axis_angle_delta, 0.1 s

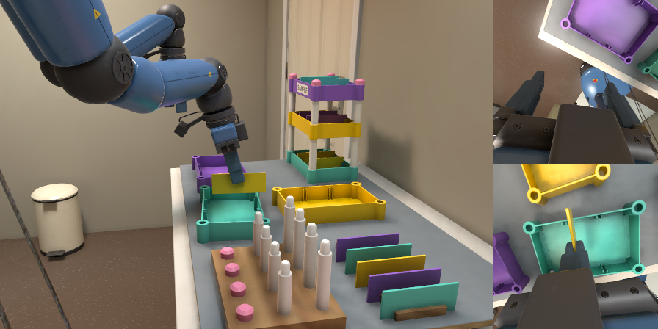R 516 83 105, 24 -10 -97, -39 -92 0, 3. L 487 412 217, 0 0 -100, 0 -100 0, 94. Base. Camera 138 -688 394, 44 85 -29, 89 -46 0

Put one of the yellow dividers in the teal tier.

right position: -1.0 2.0 -0.7; rotation: 0.28 0.29 -0.91 0.3; gripper: 0.0
left position: 0.0 0.0 0.0
